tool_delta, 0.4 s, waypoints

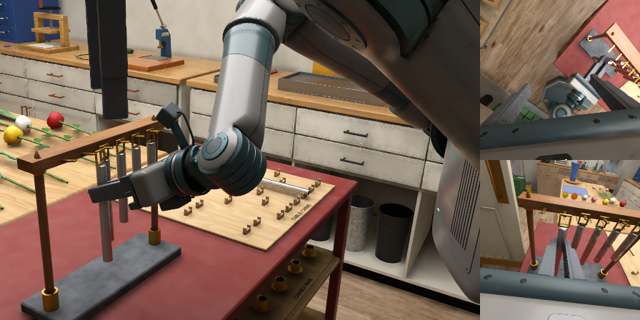R -201 334 728, -78 41 47, 52 -1 86, 14. L -144 133 561, 0 100 1, -35 0 94, 128. Base. Camera 550, 2 35 94, 100 -5 0

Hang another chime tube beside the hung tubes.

R506500514499501501486 L500500500500500500500 B500500500
